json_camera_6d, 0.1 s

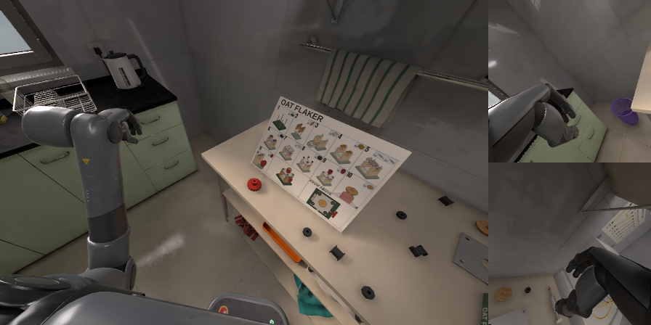R 695 66 238, 25 68 69, 97 -11 -24, 55, tips 17 11 124, 27 83 125, 6 83 124, -13 40 67. L -345 -85 537, -5 40 92, 9 91 -39, 14, tips 16 -31 123, 25 -62 124, 6 -62 124, -13 -40 66. Base. Camera 559, 0 -68 -73
{"right": {"position": [0.695, 0.066, 0.238], "rotation": [0.087, -0.722, 0.686, 0.965, -0.109, -0.238], "gripper": 0.055, "thumb": [0.017, 0.011, 0.124], "index": [0.027, 0.083, 0.125], "middle": [0.006, 0.083, 0.124], "ring": [-0.013, 0.040, 0.067]}, "left": {"position": [-0.345, -0.085, 0.537], "rotation": [0.995, -0.065, 0.080, 0.091, 0.915, -0.393], "gripper": 0.014, "thumb": [0.016, -0.031, 0.123], "index": [0.025, -0.062, 0.124], "middle": [0.006, -0.062, 0.124], "ring": [-0.013, -0.040, 0.066]}, "base": [0.000, 0.000, 0.000]}

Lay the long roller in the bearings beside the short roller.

{"right": {"position": [0.731, 0.093, 0.208], "rotation": [0.234, -0.700, 0.675, 0.940, -0.014, -0.340], "gripper": 0.056, "thumb": [0.017, 0.011, 0.124], "index": [0.026, 0.083, 0.125], "middle": [0.006, 0.083, 0.124], "ring": [-0.013, 0.040, 0.066]}, "left": {"position": [-0.345, -0.085, 0.537], "rotation": [0.995, -0.065, 0.081, 0.092, 0.915, -0.393], "gripper": 0.014, "thumb": [0.016, -0.031, 0.123], "index": [0.025, -0.062, 0.124], "middle": [0.006, -0.062, 0.124], "ring": [-0.013, -0.040, 0.066]}, "base": [0.000, 0.000, 0.000]}
